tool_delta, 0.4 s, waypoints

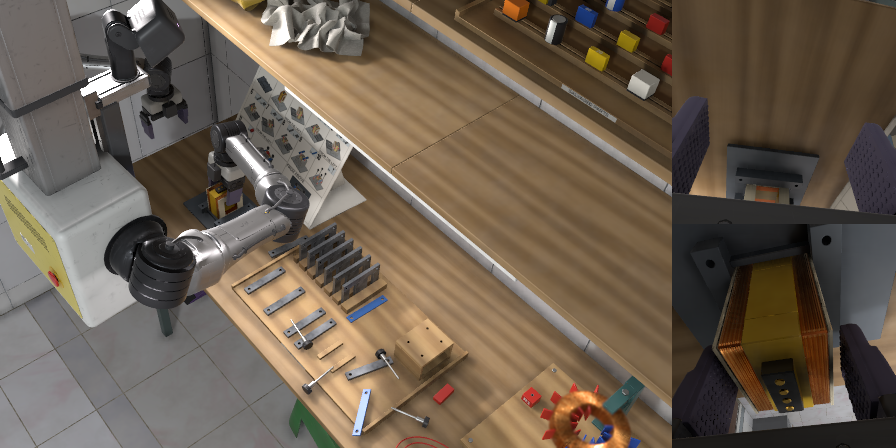R -241 1457 1413, -13 98 -11, 64 0 -77, 70. L -411 1396 1597, 0 100 0, 77 0 63, 94. Base. Camera 1544, 3 74 67, 100 -3 0

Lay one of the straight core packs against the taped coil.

R491513463500500494500 L500500500 B500500500
